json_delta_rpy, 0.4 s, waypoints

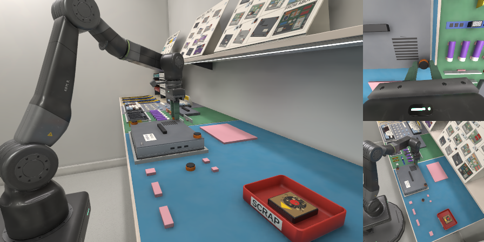R 533 243 66, 0 -1 -100, -8 100 -1, 31. Base. Camera 322 -582 256, 27 93 -24, 96 -29 -3

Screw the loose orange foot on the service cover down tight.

{"arm": {"position": {"x": -0.4, "y": -0.2, "z": 0.0}, "rotation": {"roll": 0.3, "pitch": 0.5, "yaw": 56.2}}, "base": {"forward": -0.1, "left": 0.0, "turn_left": 0.0}}
